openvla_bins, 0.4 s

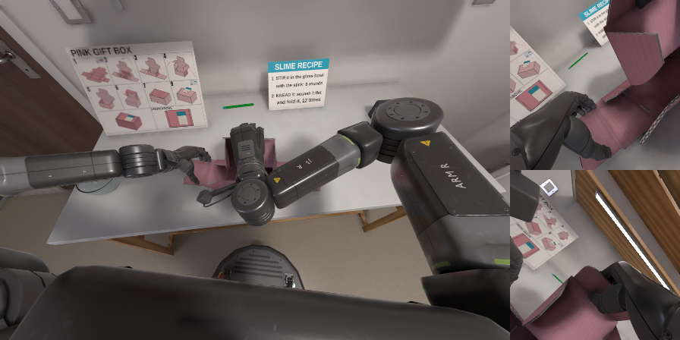R -28 -85 479, 5 -26 97, -21 -95 -24, 0, tips 18 46 122, 23 59 126, 3 55 127, -13 52 121, -28 50 109. L -186 0 600, 21 54 82, -26 84 -48, 79, tips 15 0 125, 21 -93 125, 5 -95 126, -12 -93 121, -27 -95 107. Base. Head 6 54. Camera 1325, -1 -53 -85

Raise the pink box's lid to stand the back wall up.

130 126 150 124 127 127 0 129 125 131 128 127 127 128 126 126 129 126 127 128 128 128 129 128 128 128 128 128 162 126 119 127 127 135 129 127 136 127 128 128 128 128 128 128 128 128 128 128 128
